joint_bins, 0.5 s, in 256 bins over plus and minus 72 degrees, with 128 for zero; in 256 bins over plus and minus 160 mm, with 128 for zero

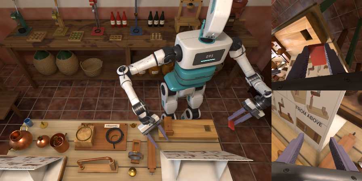R joints -7 74 5 100 -83 56 -15, 491 -410 159, 51 41 -76, 35 -90 -25, 66. L joints 37 30 -29 98 -103 94 8, 464 94 153, -2 -61 -79, 54 66 -53, 39. Torso joints 383. Base. Camera 882 -649 1113, -65 15 -75, 23 97 -1

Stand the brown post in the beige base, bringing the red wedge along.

181 118 88 111 107 163 157 131 128 128 128 128 128 128 128 58 128 128 128 128
